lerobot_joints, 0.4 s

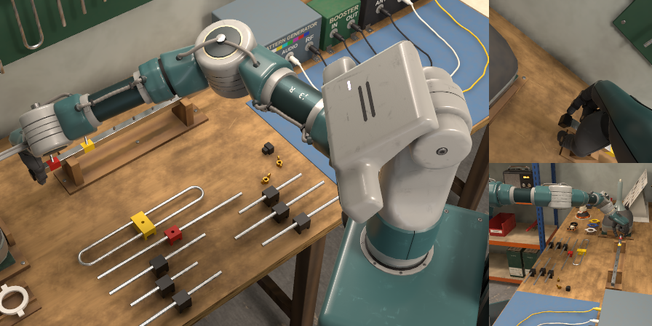R joints 90 31 -109 66 58 -63 83, 726 -216 72, 1 -2 -100, 84 -55 1, 17, tips 16 25 124, 16 70 125, 7 45 68, -10 42 60, -22 41 54. Torso joints 613. Base. Camera 71 468 1086, 21 -62 -76, -95 -32 0
{"j1.pos": 89.7, "j2.pos": 30.6, "j3.pos": -109.0, "j4.pos": 66.3, "j5.pos": 57.6, "j6.pos": -63.1, "j7.pos": 83.4, "grip.pos": 18, "thumb_x.pos": 15.8, "thumb_y.pos": 25.3, "thumb_z.pos": 124.0, "index_x.pos": 15.8, "index_y.pos": 70.5, "index_z.pos": 125.3, "middle_x.pos": 6.6, "middle_y.pos": 44.7, "middle_z.pos": 68.3, "ring_x.pos": -9.7, "ring_y.pos": 41.5, "ring_z.pos": 59.9, "little_x.pos": -21.8, "little_y.pos": 40.6, "little_z.pos": 54.0, "t1.pos": 613.5, "forward.pos": 0.0, "left.pos": 0.0, "turn_left.pos": 0.0}

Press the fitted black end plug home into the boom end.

{"j1.pos": 89.0, "j2.pos": 28.5, "j3.pos": -108.2, "j4.pos": 64.5, "j5.pos": 57.8, "j6.pos": -63.2, "j7.pos": 83.8, "grip.pos": 19, "thumb_x.pos": 15.0, "thumb_y.pos": 23.9, "thumb_z.pos": 124.0, "index_x.pos": 14.8, "index_y.pos": 69.9, "index_z.pos": 125.3, "middle_x.pos": 6.6, "middle_y.pos": 44.1, "middle_z.pos": 73.7, "ring_x.pos": -9.7, "ring_y.pos": 40.8, "ring_z.pos": 64.2, "little_x.pos": -21.5, "little_y.pos": 39.9, "little_z.pos": 57.9, "t1.pos": 613.5, "forward.pos": 0.0, "left.pos": -0.1, "turn_left.pos": 0.0}
